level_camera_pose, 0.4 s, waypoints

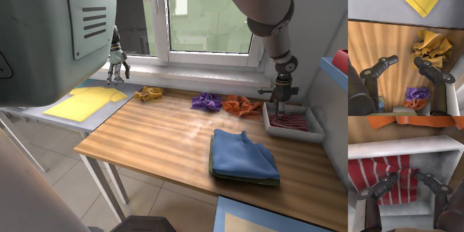R 480 455 628, 15 99 -7, 35 1 94, 30, tips 0 -25 145, 23 103 129, 0 23 146, -23 102 130. L -289 321 837, 10 99 -3, 35 0 94, 28, tips 0 24 145, 23 -102 129, 0 -22 146, -23 -103 129. Base. Camera 482, -3 58 82, 100 5 0
R620614407515599493535501594030t500500500i500500500m500500500r500500500 L428580459510599497535500594028t500500500i500500500m500500500r500500500 B500500500

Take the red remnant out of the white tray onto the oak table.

R620615407516599493535501594030 Li500501500
